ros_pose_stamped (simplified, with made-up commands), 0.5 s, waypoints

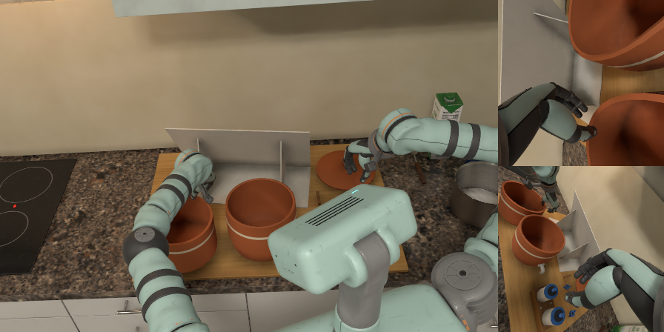R 409 -223 346, 0 0 -100, 97 24 0, 25, tips 13 21 105, 18 58 106, 4 58 105. L 680 114 165, 24 40 -89, -62 76 17, 25, tips 13 -20 105, 18 -58 105, 3 -58 105. Base. Camera -326 230 1127, 73 -20 -66, -32 -95 -7
right_pose: {position: {x: 0.4092, y: -0.2234, z: 0.3455}, orientation: {x: 0.617, y: 0.787, z: 0.000, w: 0.001}}
right_gripper: {position: 0.0247}
right_thumb: {thumb_x: 0.0130, thumb_y: 0.0206, thumb_z: 0.1048}
right_index: {index_x: 0.0181, index_y: 0.0579, index_z: 0.1057}
right_middle: {middle_x: 0.0036, middle_y: 0.0580, middle_z: 0.1052}
left_pose: {position: {x: 0.6802, y: 0.1141, z: 0.1645}, orientation: {x: -0.306, y: 0.921, z: 0.155, w: 0.183}}
left_gripper: {position: 0.0252}
left_thumb: {thumb_x: 0.0125, thumb_y: -0.0204, thumb_z: 0.1048}
left_index: {index_x: 0.0179, index_y: -0.0583, index_z: 0.1051}
left_middle: {middle_x: 0.0034, middle_y: -0.0580, middle_z: 0.1051}
base: {forward: 0.0000, left: 0.0000, turn_left: 0.000}

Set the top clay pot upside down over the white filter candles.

right_pose: {position: {x: 0.4092, y: -0.2232, z: 0.3455}, orientation: {x: 0.617, y: 0.787, z: -0.001, w: 0.001}}
right_gripper: {position: 0.0245}
right_middle: {middle_x: 0.0037, middle_y: 0.0579, middle_z: 0.1053}
left_pose: {position: {x: 0.6788, y: 0.1131, z: 0.1190}, orientation: {x: -0.302, y: 0.923, z: 0.153, w: 0.184}}
left_gripper: {position: 0.0248}
left_thumb: {thumb_x: 0.0126, thumb_y: -0.0212, thumb_z: 0.1040}
left_index: {index_x: 0.0179, index_y: -0.0585, index_z: 0.1051}
left_middle: {middle_x: 0.0033, middle_y: -0.0586, middle_z: 0.1051}
base: {forward: 0.0001, left: 0.0002, turn_left: 0.000}
